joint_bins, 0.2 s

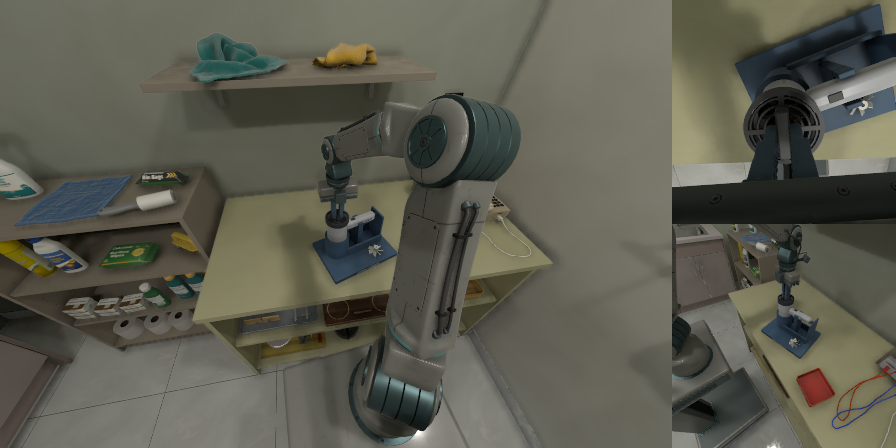R joints 34 22 40 105 -16 59 -165, 528 -13 1030, 0 1 -100, -5 -100 -1, 11. Torso joints 508. Camera 3 129 1522, 69 -18 -70, -25 -97 0

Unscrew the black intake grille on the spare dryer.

128 128 128 129 128 127 128 0 128
